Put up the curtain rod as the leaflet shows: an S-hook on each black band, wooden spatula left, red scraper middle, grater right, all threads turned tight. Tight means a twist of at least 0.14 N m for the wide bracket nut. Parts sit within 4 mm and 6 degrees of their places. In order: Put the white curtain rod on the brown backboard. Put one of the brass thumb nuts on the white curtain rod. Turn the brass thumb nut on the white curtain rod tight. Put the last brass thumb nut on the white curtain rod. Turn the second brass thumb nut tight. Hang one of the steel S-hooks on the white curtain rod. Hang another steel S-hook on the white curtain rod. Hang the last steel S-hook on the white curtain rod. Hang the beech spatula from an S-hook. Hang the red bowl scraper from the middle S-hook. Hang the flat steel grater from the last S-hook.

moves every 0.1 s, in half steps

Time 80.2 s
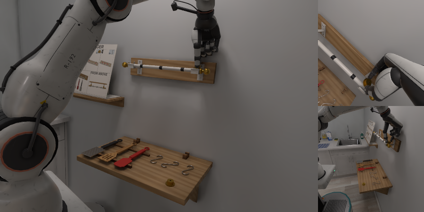C512 R543499479500600500534500594014t521539677i523587678m509563598r486559588l469558579e467466377

hold
Rt500499500i499501500
hold
Rt500501500i500501500m500500501
Rt500503500i499503500m499499505r500500503l500499502
Ri499504500m499498506l501498504
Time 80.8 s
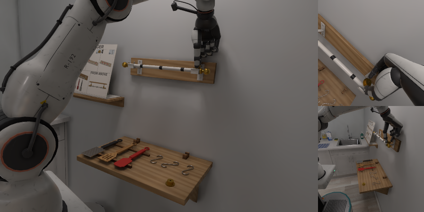C512 R543499479500600500534500594015t521540677i522590678m509562602r486559590l469557581e467466377

R499496497t500501500m500499505r500500503l501498504
R499484497t500494500i499507500m500500502r500499502l501499503
R498468495t500491500i499509500r500499502
R493464485
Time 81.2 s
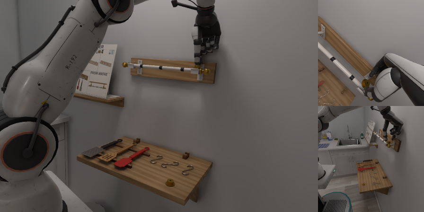C512 R543494479500600500534500594026t521533677i521599678m509562605r486558593l470555585e467467378

R486470474t500497500r500499501
R473478455i500501500
R464484439t500501500
R457488428
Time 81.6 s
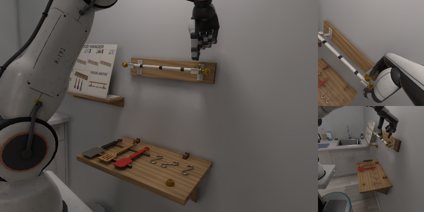C512 R537490469500600500534500594028t521532677i521600678m509562605r486557594l470555585e461461370

R458490431
R472494452
R489498482
hold
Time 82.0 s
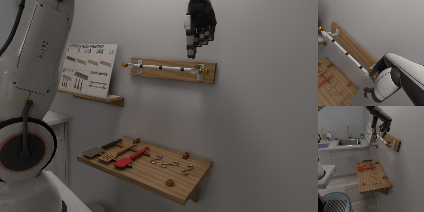C512 R533489460501600500534499594027t521532677i521600678m509562605r486557594l470555585e452457361

hold
R493514485
R484532471
R480560461500498500500
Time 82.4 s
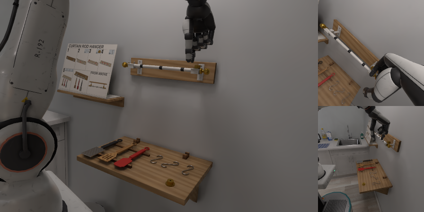C512 R531495457500600500534500594027t521532677i521600678m509562605r486557594l470555585e450456358

R479584457500496500500
R481598456500496500500
R483600458500496500500
R481602462500494500500
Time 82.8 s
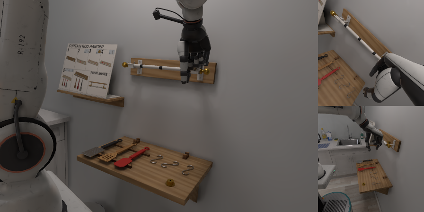C512 R527516448500600500531500595027t521532677i521600678m509562605r486557594l470555585e441454350

R483604463
R485604465500496500500
R485602465500494500500
R486604466498494499500
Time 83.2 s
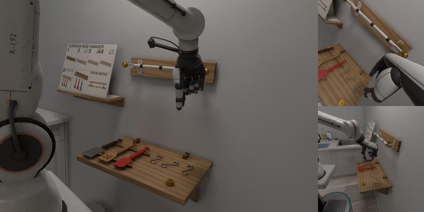C512 R524539440500600500527500596027t521532677i521600678m509562605r486557594l470555585e437454347

R488602468500496500500
R485604469500496500500
R487604470500496500500
R487608470500494500500
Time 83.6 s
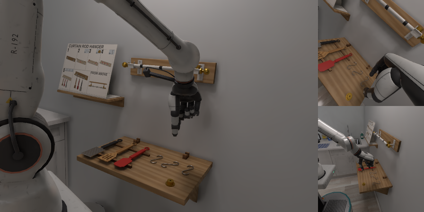C512 R521562434500600500523500597027t521532677i521600678m509562605r486557594l470555585e439454348

R488606473
R490608473500496500500
R491606476500494500500
R491608478
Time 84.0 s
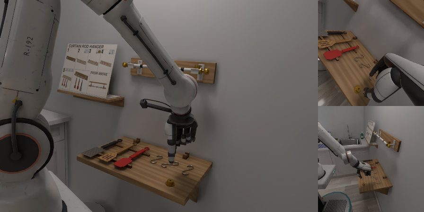C512 R519586429499600499520501598027t521532677i521600678m509562605r486557594l470555585e448455353

R493602483501496498500
R496584488
R499556496
R500526500
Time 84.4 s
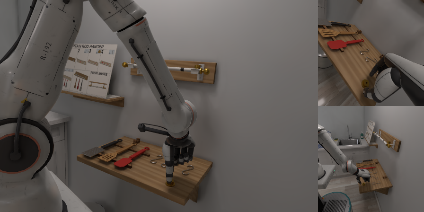C512 R518602427500600499518501598027t521532677i521600678m509562605r486557594l470555585e459458359

hold
hold
R499498497
hold
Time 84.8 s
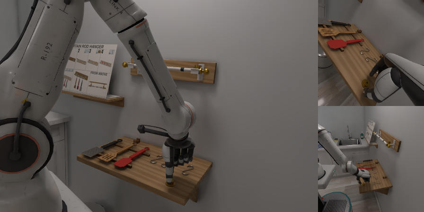C512 R518602427500600500518500598027t521532677i521600678m509562605r486557594l470555585e459458359

R500502500
R502506501
R502508501
R502508501
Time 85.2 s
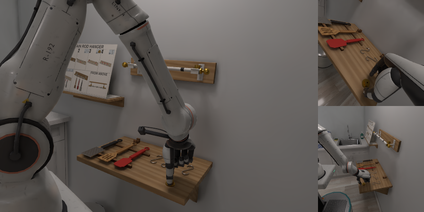C512 R518604427500600499518500598027t521532677i521600678m509562605r486557594l470555585e461459360

R502508501
R501508498
R499508497
R499510497
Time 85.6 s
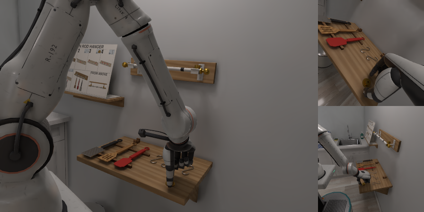C512 R519606427500600500518500598027t521532677i521600678m509562605r486557594l470555585e462460361

R500510500
R500508500
R498508499
R499508497
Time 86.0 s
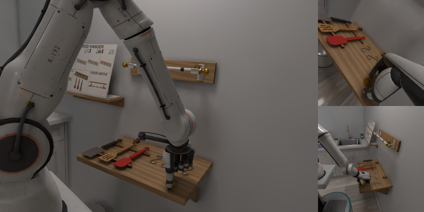C512 R519608427500600500518500598027t521532677i521600678m509562605r486557594l470555585e464461362

R499508497
R498498499
hold
hold
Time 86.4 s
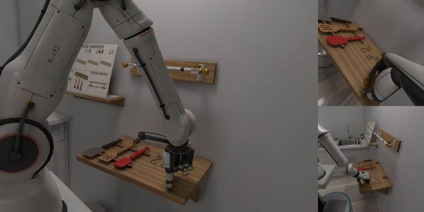C512 R519608427500600499518501598027t521532677i521600678m509562605r486557594l470555585e464461362

R501500498
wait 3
R499498497
hold
hold
R500498500
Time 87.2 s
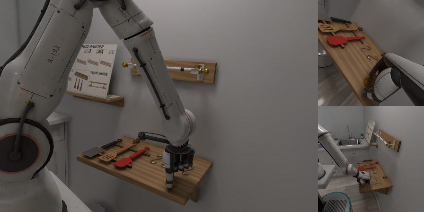C512 R519608427500600500518500598027t521533677i521600678m509562605r486557594l470555585e464461362

hold
Rt500504500i500497500
Rt500506500i500495500
R500498500t500506500i500495500
Rt500505500i500495500
